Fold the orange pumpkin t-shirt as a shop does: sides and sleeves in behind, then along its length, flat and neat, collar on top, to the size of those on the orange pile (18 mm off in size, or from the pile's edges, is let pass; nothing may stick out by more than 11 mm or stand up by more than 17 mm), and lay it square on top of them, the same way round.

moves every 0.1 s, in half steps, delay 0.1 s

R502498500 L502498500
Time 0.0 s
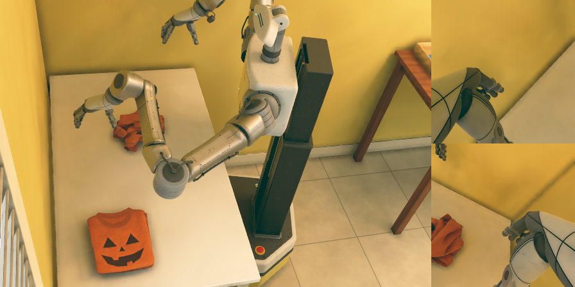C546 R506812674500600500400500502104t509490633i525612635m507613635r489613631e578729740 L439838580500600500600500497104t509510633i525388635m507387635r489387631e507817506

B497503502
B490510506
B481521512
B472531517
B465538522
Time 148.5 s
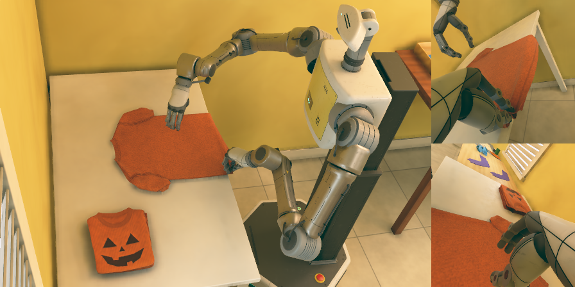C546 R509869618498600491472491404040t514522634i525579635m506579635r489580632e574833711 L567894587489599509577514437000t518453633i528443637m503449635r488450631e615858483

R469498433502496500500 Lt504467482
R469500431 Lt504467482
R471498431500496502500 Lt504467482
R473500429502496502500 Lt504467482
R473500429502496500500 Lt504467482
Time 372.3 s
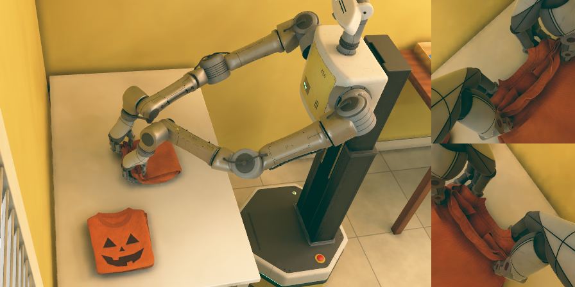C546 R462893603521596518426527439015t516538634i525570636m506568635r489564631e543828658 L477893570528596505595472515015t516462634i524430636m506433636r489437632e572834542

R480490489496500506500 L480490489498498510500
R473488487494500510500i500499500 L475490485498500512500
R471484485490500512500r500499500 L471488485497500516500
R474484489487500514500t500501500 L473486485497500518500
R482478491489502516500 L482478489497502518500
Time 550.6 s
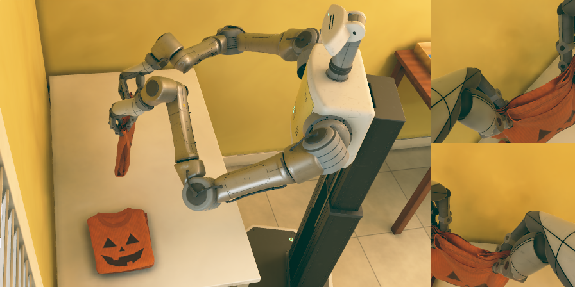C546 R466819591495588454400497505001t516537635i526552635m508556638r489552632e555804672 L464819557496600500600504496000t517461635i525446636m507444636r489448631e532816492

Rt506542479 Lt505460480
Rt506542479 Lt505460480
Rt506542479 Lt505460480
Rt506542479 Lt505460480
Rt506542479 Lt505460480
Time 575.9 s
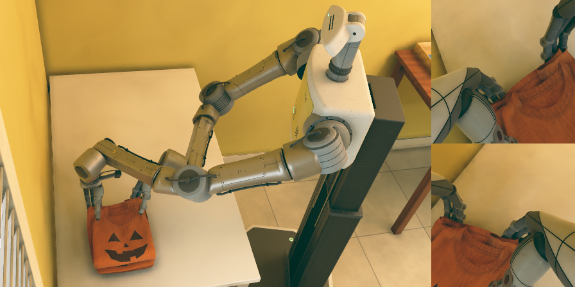C546 R480879524471577443471550582068t512508634i525592635m506592635r489592631e544823608 L448879515513586451522449417068t512491634i525407636m506407635r489408632e525804493

R501496504504500501500t500501500 L503496505507500503500
R501496504504500501500 L503496505
R501498504505500503500 L503494505504500501500
R501496504505500503500 L505494505504500501500
R501496506 L505494503504500501500
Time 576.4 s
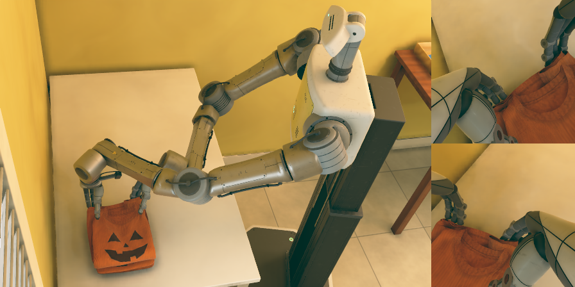C546 R479879524470579446470545584066t512510634i525592636m506592635r489593631e543822607 L447878517512589455522454414067t512491634i525408636m506407635r489408632e525805491

R503496505504500501500 L504496501504500501500
R501496506504500501500 L503496503505500503500
R501496504505500503500 L503496503507500503500
R501496504505500503500 L505494503
R503496503504500501500 L505494503504500501500
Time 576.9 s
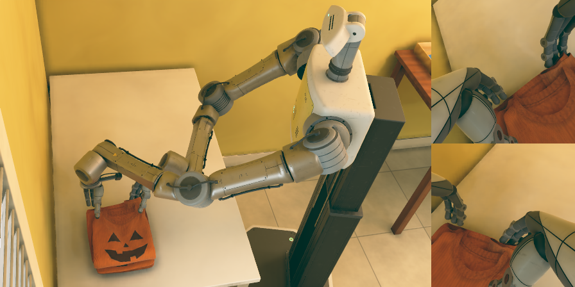C546 R479878526468580449469542585066t512510634i525592636m506592635r489593631e543822607 L447878517510591460523458412067t512491634i525408636m506407635r489408632e526806489

R501494504504500501500 L505492505504500501500
R501494504504500501500 L503492505504500501500
R501494504504500501500 L503494503504500501500
hold
R503496503502500502500 L504496501
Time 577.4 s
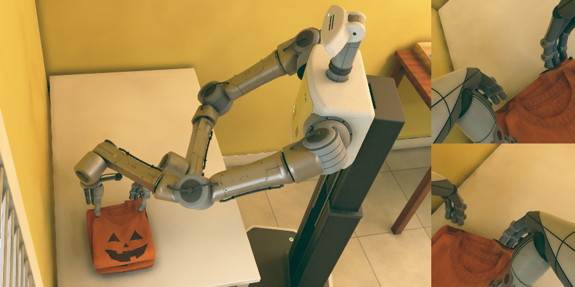C546 R479877526468582453469538587066t512510634i525592636m506592635r489593631e542821606 L447877518510592463523462411067t512491634i525408636m506407635r489408632e527806487

hold
hold
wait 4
R500498510500502502500 L502496510502500502500
R498498519502502502500 L500496516504500501500
R496498526504500501500 L498496525506500501500
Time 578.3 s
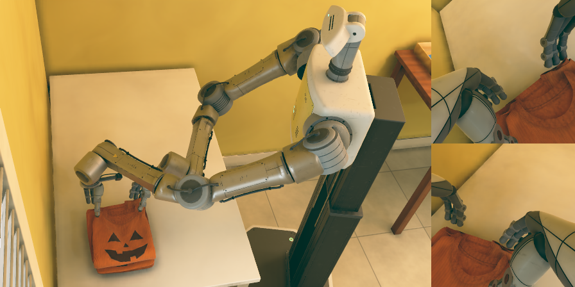C546 R479877528466582454469536588066t512510634i525592636m506592635r489593631e542821606 L447877519509593464523463410067t512491634i525408636m506408635r489408632e527806487

R494494528504500501500e492490518 L498494527507500503500
R495486530505498503500 L498484527507500503500
R496476526 L499474523
R499466521502496502500 L501464520504500501500
R500460516504496501500 L502460516
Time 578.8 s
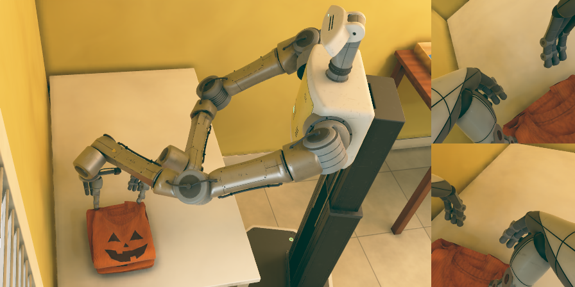C546 R477874534466583456467533589066t512510634i525592636m506592635r489593631e541820611 L445874526508595469524468408067t512491634i525408636m506408635r489408632e526805490

R499460513502496502500 L503460512
R498464511500496500500e488482517 L503462512
R500464510498494498500e488482519 L502464510
R502464510498494498500 L502462510498500498500
R502466510498496498500e500500510 L504464509496500499500
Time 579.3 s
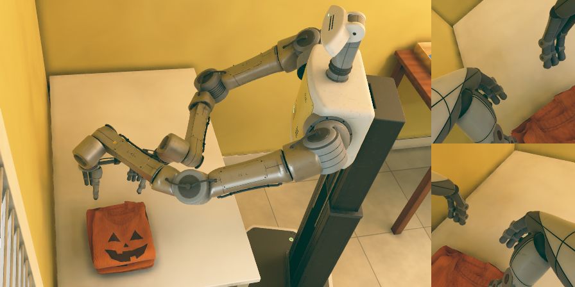C546 R476864537468583455463532587066t512510634i525592636m506592635r489593631e538816617 L444864529508595470524469408067t512491634i525408636m506408635r489408632e525803488

R503468505498496498500e509512502 L506468507
R503476503 L507474503
R502482502498498500500 L504480501
R502490500
hold
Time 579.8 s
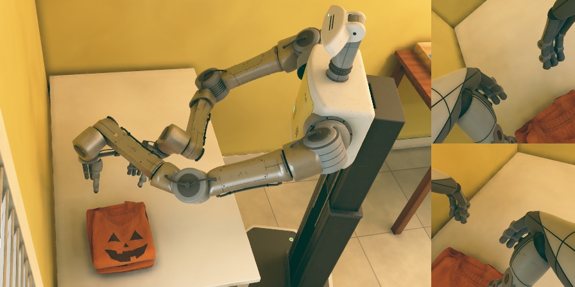C546 R477858538470583453461534585066t512510634i525592636m506592635r489593631e539817619 L445858530508594468524467409067t512491634i525408636m506408635r489408632e524801488

L504496501498500500500
hold
R502496502
hold
Re521528483
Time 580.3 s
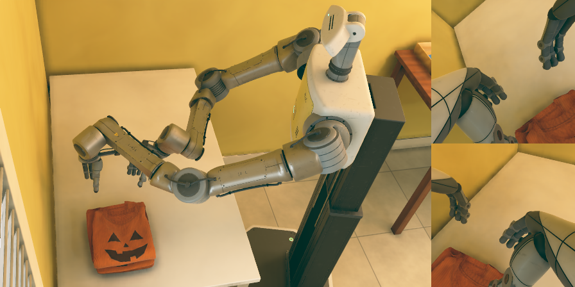C546 R477858538470583453461534585066t512510634i525592636m506592635r489593631e539817619 L445858530508594467524466409067t512491634i525408636m506408635r489408632e524801488

Re542554468
Re552564457
Re554558451
R504500501502498502500t501504500i500497500m500497500r500497500e543542462
R505500505504490501500t501507500i500494500m500493500r500493500e515514494
